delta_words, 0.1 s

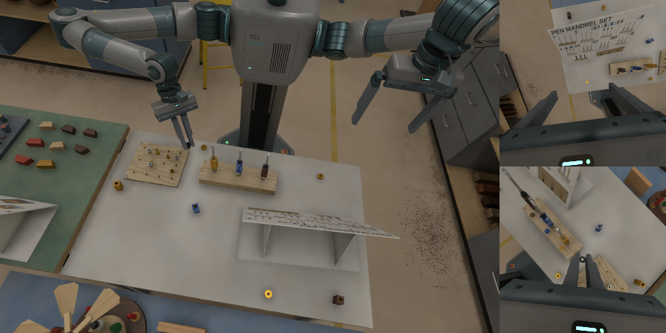R -160 744 535, 20 92 -33, -85 0 -52, 14. L 359 469 424, 0 100 0, -99 0 15, 128. Base. Camera 1756, 6 85 52, 100 -7 0

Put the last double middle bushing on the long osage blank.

R right 50 up 38 near 14 cw 11 close 14 L right 0 tipaway 0 B500500500
